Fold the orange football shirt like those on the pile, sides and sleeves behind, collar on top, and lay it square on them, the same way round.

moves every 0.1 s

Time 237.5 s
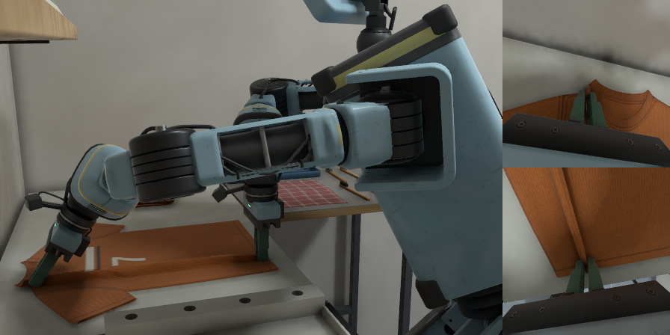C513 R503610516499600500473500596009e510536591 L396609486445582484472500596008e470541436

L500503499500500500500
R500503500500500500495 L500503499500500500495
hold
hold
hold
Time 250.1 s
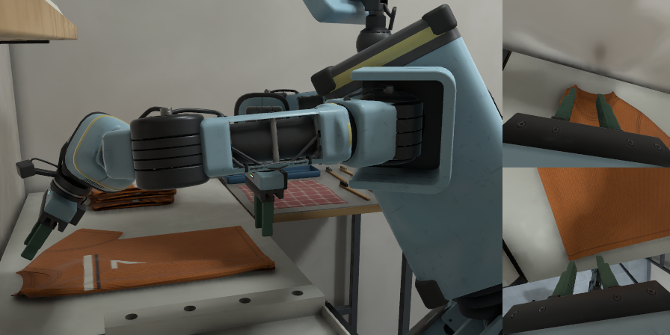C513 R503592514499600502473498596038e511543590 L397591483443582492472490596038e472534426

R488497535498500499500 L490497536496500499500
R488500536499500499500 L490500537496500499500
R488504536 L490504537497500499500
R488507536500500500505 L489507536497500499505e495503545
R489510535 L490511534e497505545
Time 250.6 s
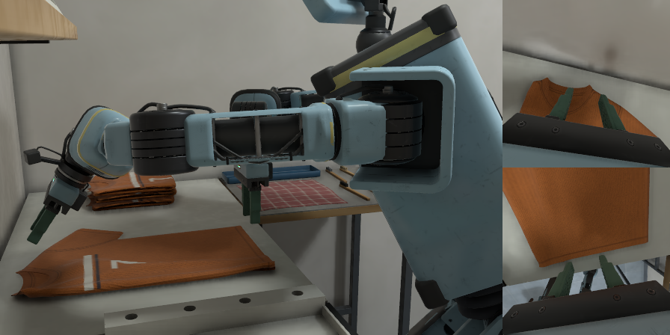C513 R497593533500600500472500596048e517544608 L391592503445582486472498596048e467535450

R489511534 L490512533498500500500e501508544
R491510527 L492513527e503509537
R493508519 L495510519
R496504509 L497505509
R499501503500500500503 L499501502500500501503
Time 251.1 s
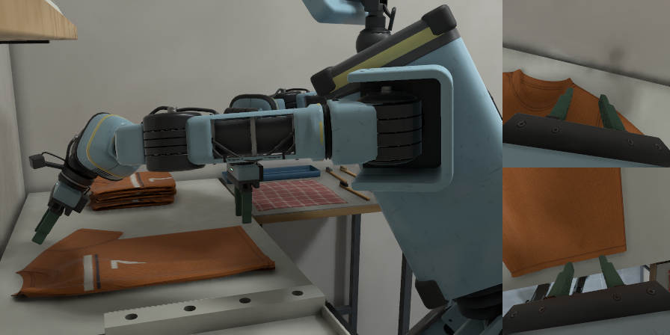C513 R493597546500600500473500596048e522545618 L388597515445582484472500596048e468539467

hold
hold
hold
hold
hold
hold
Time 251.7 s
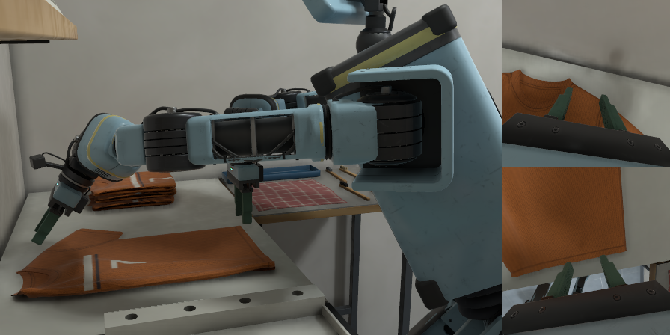C513 R493597546500600500472500596051e522545618 L388597515445582484472500596051e468539467

R500503500 L499503500
R500507500 L499506500
R500511500 L500511500
R501514500 L501513499
R501515500 L501515499
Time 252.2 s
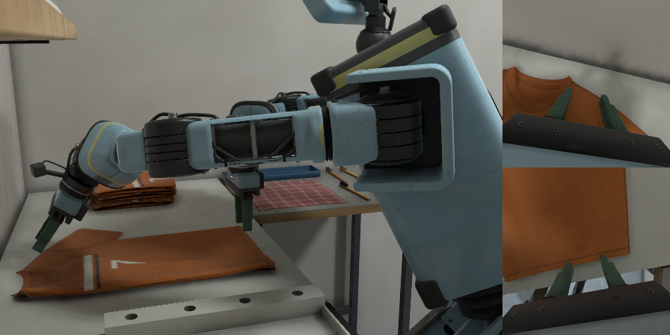C513 R493603546500600500472500596051e522548618 L388602515445582484472500596051e468541468

R500514500 L500514499
R500514500 L500514500
R501514500 L500514500
R501512500 L500511500
R500508500 L500508500
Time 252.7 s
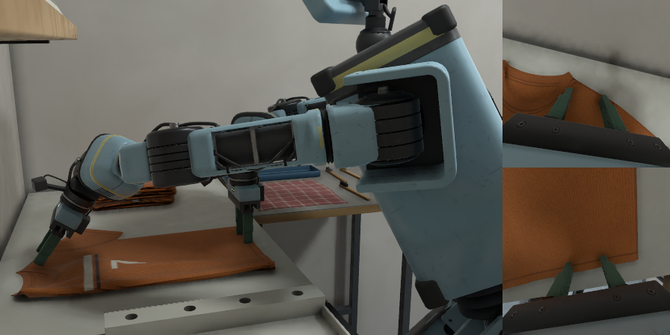C513 R493610546500600500473500596051e523552618 L388609515445582484472499596051e469545469

R500504500 L500504500
R500503500 L500502500500501499497
hold
L500502500500500500500
hold
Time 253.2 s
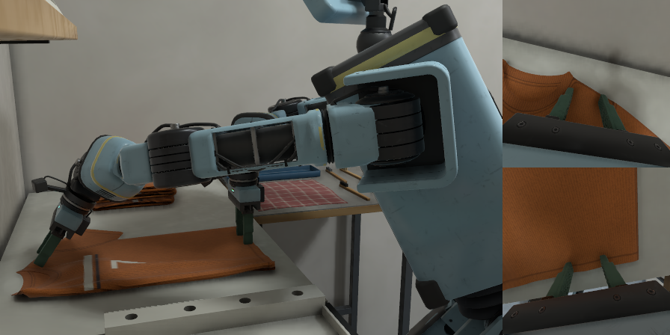C513 R493610546500600500473500596051e523552617 L388609515444582484472500596048e469546469

hold
R500503499500500500495 L500502499500500500495
R500503498500500500490 L500502498500500500490
R501503498 L500502498
R501503498500500500497 L500502498500500499497
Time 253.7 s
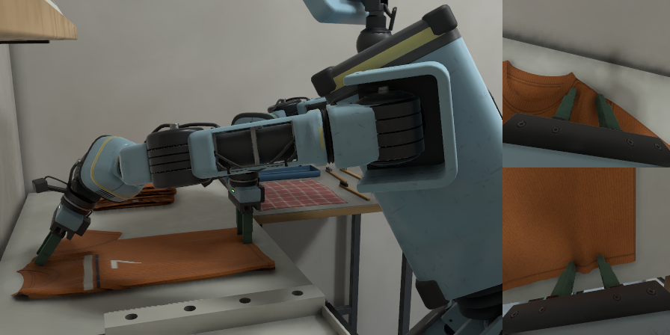C513 R493610545499600500473500596038e523552617 L388609514444581484472500596035e469546469

R501503497 L500502497
R501503497500500499496 L500502497500500500497
R501503498 L500502497
R501503498500500500496 L500502497500500500497
R501503497 L501502496
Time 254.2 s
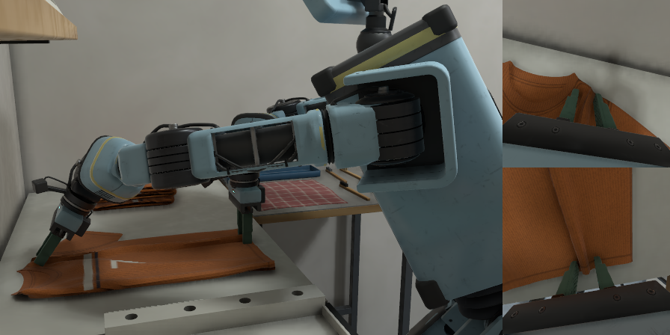C513 R493610544499600500473499596030e522552616 L388609513444581484473500596029e469546467

R501503497500500500496 L501502496500499499496
R501503498 L500502497
R501503498500500499496 L500502498500500500496
R501503497 L500502497
R501503497500500500496 L500502497500500499497
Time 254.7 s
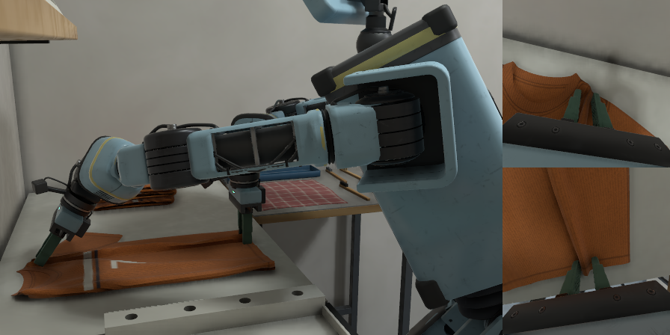C513 R494610543500600500473500596018e522552615 L389609512444581484472500596018e469546465

R502503497 L500502497
R502503498500500500496 L500502497500500500496
R501503498 L501502497
R501503498500500499495 L501502497500500500495
R501503497 L500502496
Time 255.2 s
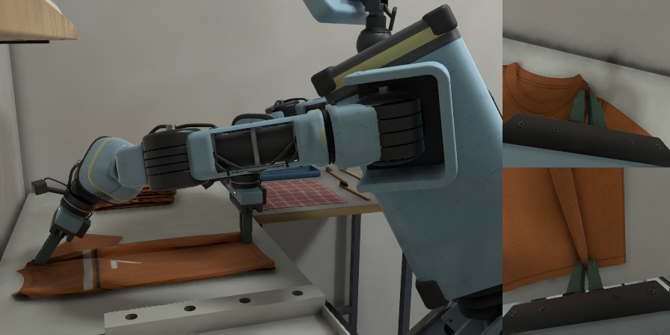C513 R494610542500600501473499596008e521552614 L389609511444581484473500596008e468545464

R501503497500500500495 L500502496500500499495
R501503497 L501502496
R501503497
L500502498
hold
R501503500
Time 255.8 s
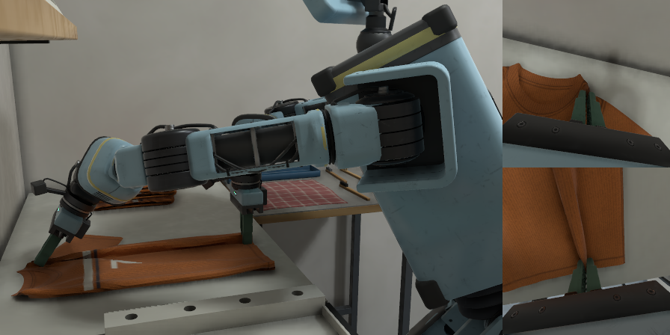C513 R494610540499600501473499596004e521552613 L389609510445582484473500596005e468545462

hold
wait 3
R501498500 L499498499
R501493500 L499492498e499492497
R500487499 L498485498e498488497
R500481499 L499480498
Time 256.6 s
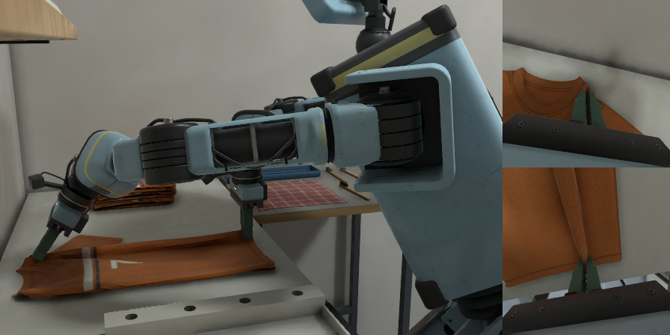C513 R495606540500600500473499596004e521551613 L389605509445582484473500596005e468543462

R500478498 L500479498
R501479498 L500479498
R501480497499500499500 L500479497
R501479495498500499500 L501479495
R502480493497500499500 L501479494499500500500
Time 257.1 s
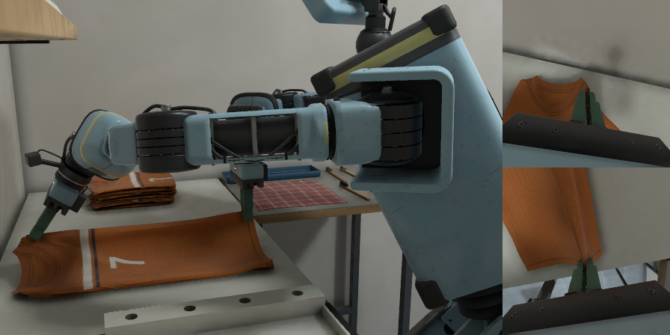C513 R495594538500600498472502596004e519546613 L389593508445582484473500596005e467537458

R502480492497500499500 L502480492
R502481491497500499500 L503481491499499500500
R503481491497500499500 L503481491499500499500e500486491
R503481490497500499500 L503482490498500499500
R503481489496500499500 L503481489
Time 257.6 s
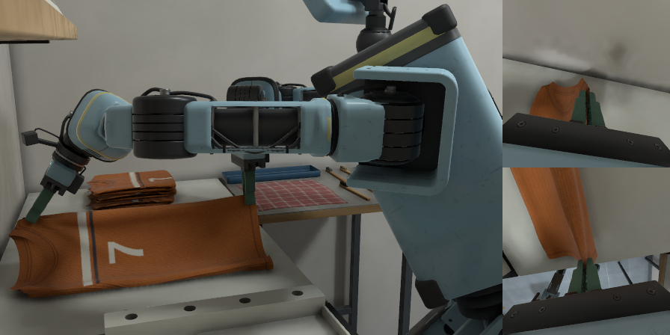C513 R497584533502600492472508596004e518541611 L391583503446582482472503596005e467530453

R503483488496500499500 L504483488499500500500
R503483487497500499500 L503483487499500500500
R504484486497501499500 L503484487499500499500
R504485486497501499500 L504484486499500499500
R504485485497500499500 L504485485499500500500
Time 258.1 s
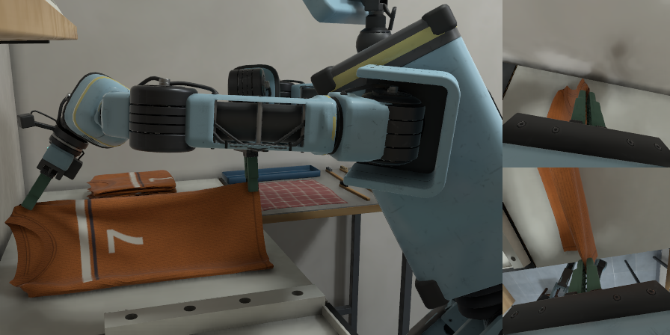C513 R499575526503599486473514595004e516538607 L393574495446582480472505596005e468526445

R504486484497500499500 L505486484498500500500
R505488483497500499500 L505488483
R505489483497500499500 L505489482
R506490482497500499500 L505490482499500499500
R505490481497500499500 L505490481e504492485
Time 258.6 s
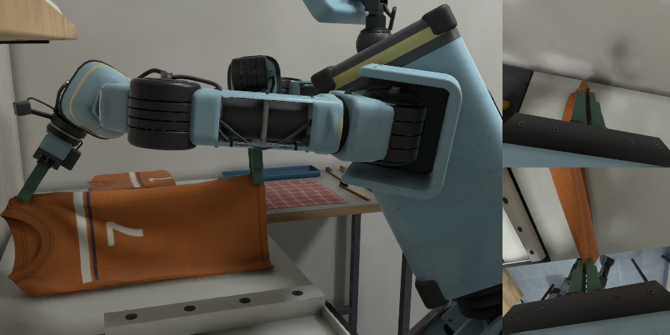C513 R501568517505598481473519594004e513536601 L395568486447582479473507596005e469523436

R505491481497500499500 L506492481498500500500e505492484
R506492481497500499500 L506493480
R506493480497500499500 L506494480499500499500
R506495480497500499500 L505494481499500499500
R504497484497500499500 L504496485
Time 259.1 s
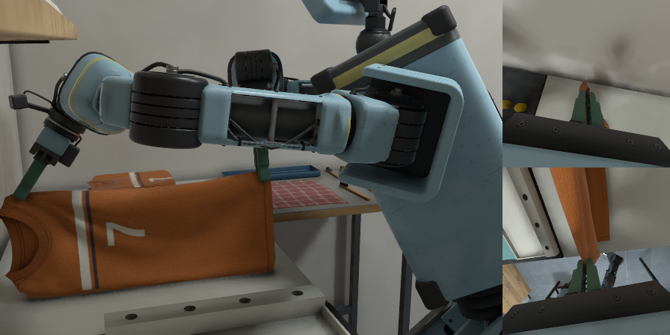C513 R504565506507597477474524593004e510535593 L398564476447582477473510596005e472521427

R503498489 L503498489
R502499494 L502499494499500500500
hold
hold
hold
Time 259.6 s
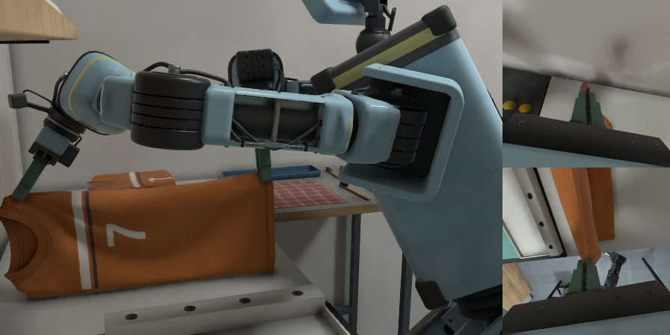C513 R505564504507597476474525593004e510535591 L399564473447581476473510596005e473521425

hold
hold
hold
hold
hold
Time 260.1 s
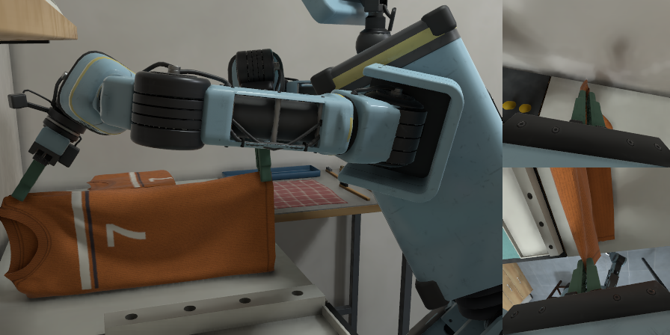C513 R505564504507597476474525593004e510535591 L399564473447581476473510596005e473521425

hold
hold
hold
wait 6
R499500505499500500500 L498500504499500500500
R497501510498500500500 L496501509498500499500
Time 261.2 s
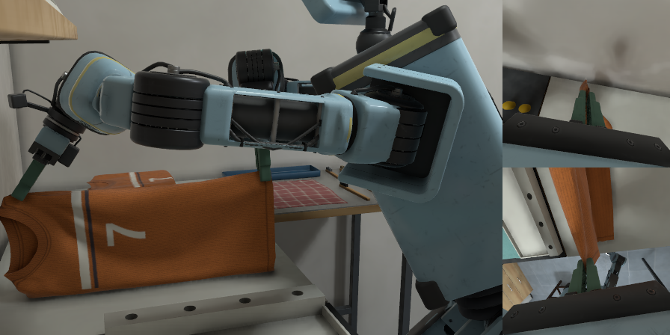C513 R505564505507597475474526593004e510535592 L399564474447581475473511596005e473521425

R496503515496500499500 L495504515496500499500
R495506518496500499500 L494506518495500499500
R495509519496500498500 L493508519495500499500
R495510518496500498500 L494510518495500499500
R495512517496500499500 L494512517495500499500
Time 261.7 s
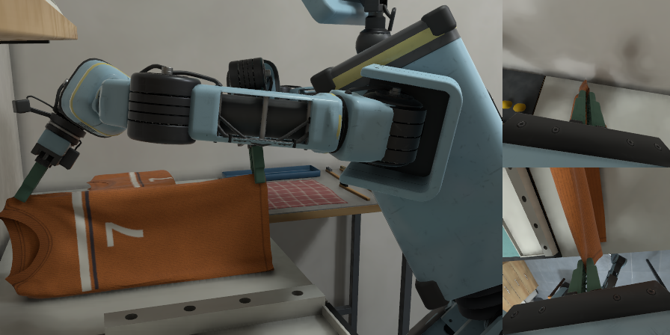C513 R502569515509594468474533591004e514541603 L395568484449580468473520594005e469522438

R496514516496500499500 L495514516496500499500
R497516515496500499500 L496515515496500499500e496503524
R496517514496500499500 L496516514497500499500
R496518513497500499500 L496517513497500499500
R497519512497500499500 L497519511497500499500
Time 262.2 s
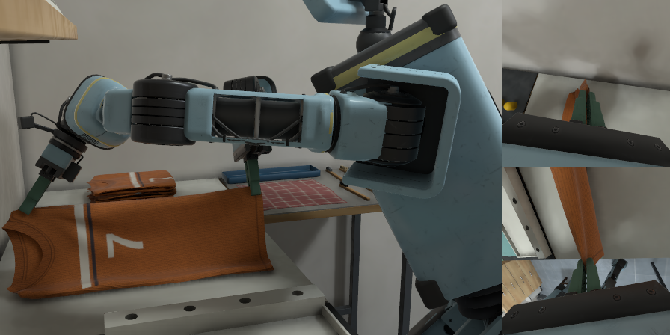C513 R500578522511592462475540588004e520549612 L393577492451579463473527593005e467525451

R497518511497500499500 L497518511497500500500
R497518511498500499500 L496519511498500500500
R497519511 L496519512498501500500
R497520510499500500500 L497520511
R498520510 L497520510
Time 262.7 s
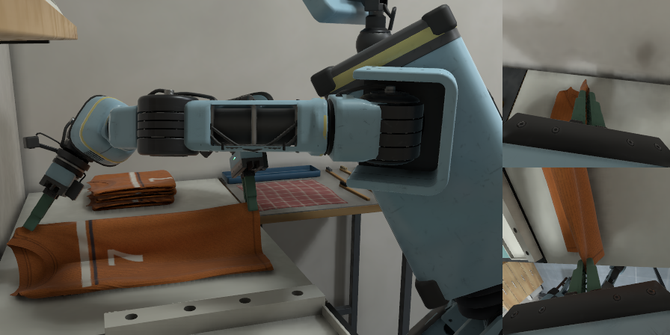C513 R498588528511590459475543587004e525556618 L391587498451578461474530592005e467531460

R497520511 L497520510
R497520512 L497519512500500501500
R497519512501500500500 L496519512501500502500
R496518513 L496518513501501502500
R496517514 L496517514502501502500
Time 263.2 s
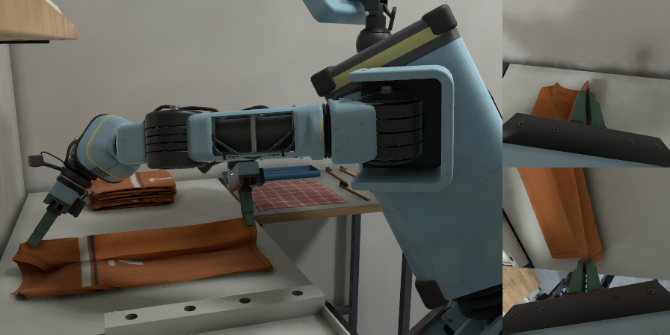C513 R496598535511591460475542588004e530561622 L389598504449577462474528592005e468538469

R496516516 L496516515503500502500
R495515517 L495515516503500502500
R495514517 L495514517503501502500
R495513517 L495512517
R496510514 L496509515502500501500
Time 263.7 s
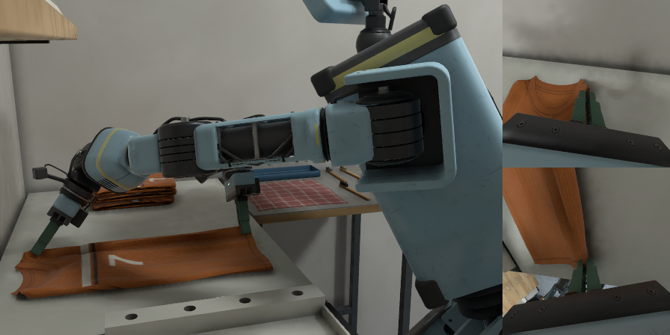C513 R494606543511591460475542587004e535564626 L387605512447578466473523594005e472545480

R497506511 L497506512502500501500
R498503506
L499501501
hold
hold
hold
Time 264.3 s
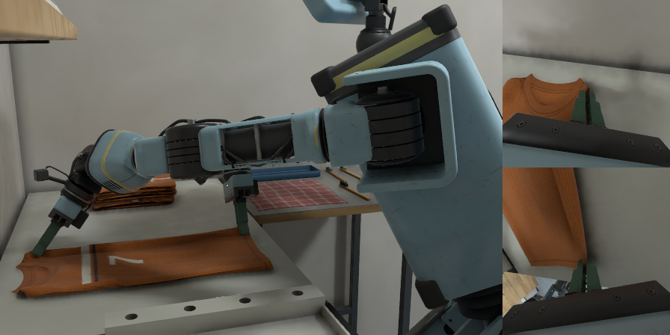C513 R493607546511591460475542588004e536564628 L386606515447578468473521594005e474547485

R500499501501500500510 L500500501501500500510
R500499502502500501514 L500499502501500500513
R499499503503500501500 L500498503502500500500
R499498505504500501506 L500498505502500501519
R498497505505500501500 L499498505502500501500
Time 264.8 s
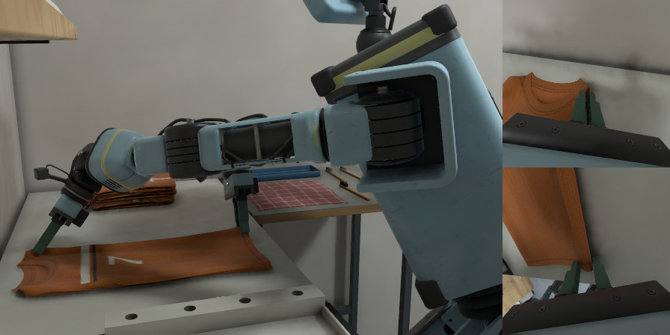C513 R493606548510593465475537590024e536563628 L386606517446578470473518595005e474546485

R498498505505500502506 L500497506503500501525
R498498506505500502500 L500496505503500501500
R499497506505500501500 L499496504503500501500
R499497504504500501500 L499498505
R499498503503500501500 L500498503502500500500
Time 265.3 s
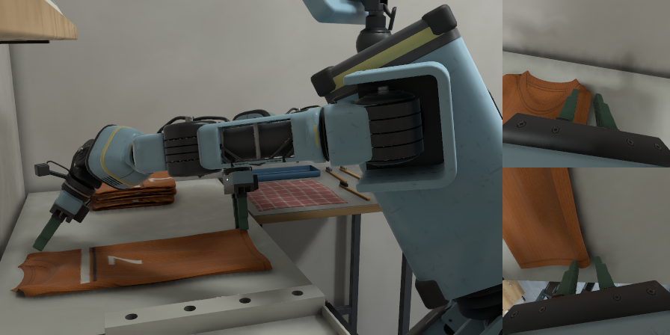C513 R492605550507596473474528592030e534560628 L386604519445579473472513595030e473545484

L501499502
hold
hold
hold
R499493499500501500503 L501493500500503500503e494491490
R498485498501503500504 L504485499500505500504
